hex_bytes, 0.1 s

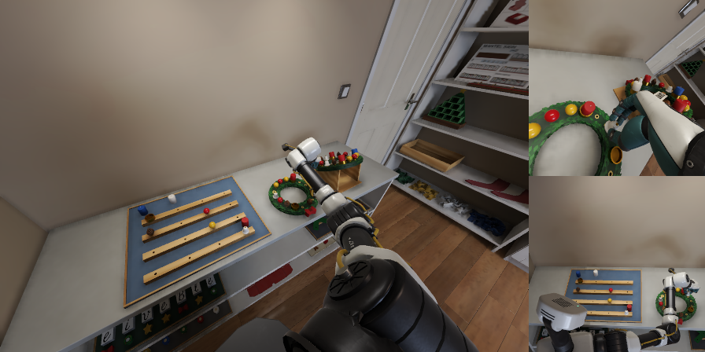R 207 536 694, -1 100 -1, 42 1 91, 12, tips 15 32 124, 24 59 125, 5 59 125, -10 43 56, -22 42 51. Base. Camera 1473, 1 63 78, 100 -2 0

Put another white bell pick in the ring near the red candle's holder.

7DD84288480180380EFFF800800800800800800800800800800800800800800800800800800
